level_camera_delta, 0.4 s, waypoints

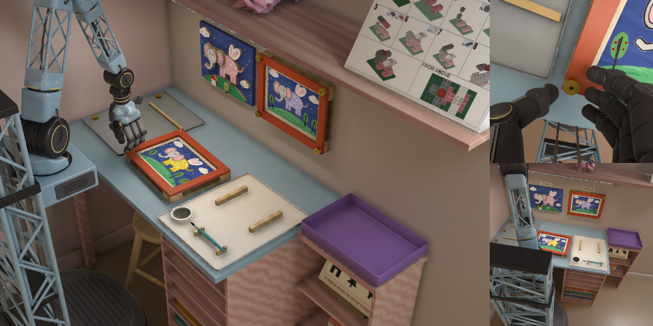R -446 1396 2110, 1 100 -1, 80 -1 -60, 34, tips 0 -29 176, 30 28 178, 0 28 178, -30 27 178. Base. Camera 1482, 0 58 82, 100 0 0

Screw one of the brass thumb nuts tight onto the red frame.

R500501501500401501501t500500500i500500500m500500500r500500500 B500500500
